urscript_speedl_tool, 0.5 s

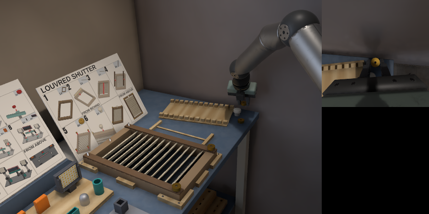R 311 614 1213, 21 86 46, 91 0 -41, 26. Base. Camera 1459, -3 45 89, 100 8 0

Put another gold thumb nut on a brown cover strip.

speedl(in_tool([-0.055, -0.142, -0.117, 0.05, 0.00, -0.08]), a=5)
rq_move(254)
set_base([0.000, 0.000, 0.000])
